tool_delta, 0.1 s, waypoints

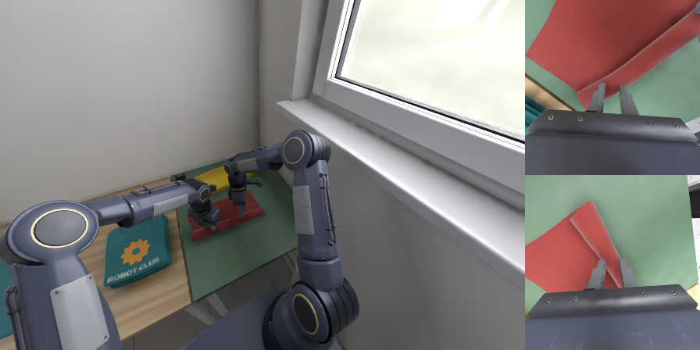R -86 638 446, 7 96 -26, 3 -26 -96, 24. L -217 647 381, 0 100 0, 94 0 -34, 24. Base. Camera 692, 0 68 73, 100 0 0

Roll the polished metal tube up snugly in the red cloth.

R510503506527488543499 L518482502499500501499 B500500500
